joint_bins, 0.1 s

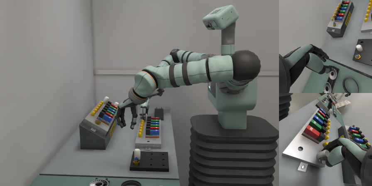R joints 80 77 -102 111 122 -28 -36, 418 -221 50, 0 -1 -100, 33 94 -1, 18, tips 12 24 104, 18 55 105, 3 54 105. L joints 91 105 -94 108 128 -49 -5, 451 398 219, 0 0 -100, -86 51 0, 25, tips 13 -21 105, 18 -58 105, 3 -58 105. Torso joints 309. Base. Camera 344 1320 549, 7 -97 -22, -100 -7 0

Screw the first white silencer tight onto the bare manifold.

143 127 108 134 89 145 174 8 128 127 129 127 129 129 128 128 128 128 128 128 128 128 128 128 79 128 128 128 128 128 128 128 128 128 128 128 128 128
